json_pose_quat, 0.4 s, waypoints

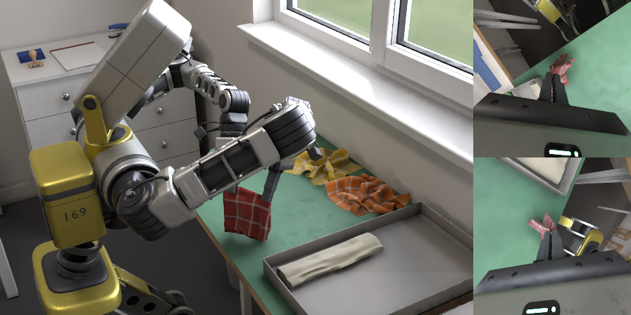R 360 -114 132, -47 -19 -86, -67 -56 49, 3. L 301 -44 134, -28 -42 -86, 67 56 -49, 4. Base. Camera -143 -1078 875, 35 79 -50, 90 -43 -5
{"right": {"position": [0.360, -0.114, 0.132], "rotation": [0.196, 0.867, -0.424, -0.175], "gripper": 0.003}, "left": {"position": [0.301, -0.044, 0.134], "rotation": [0.042, -0.390, -0.882, 0.259], "gripper": 0.004}, "base": [0.000, 0.000, 0.000]}

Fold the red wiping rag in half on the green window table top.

{"right": {"position": [0.378, -0.098, 0.117], "rotation": [0.209, 0.864, -0.423, -0.177], "gripper": 0.000}, "left": {"position": [0.319, -0.028, 0.118], "rotation": [0.051, -0.391, -0.879, 0.269], "gripper": 0.000}}
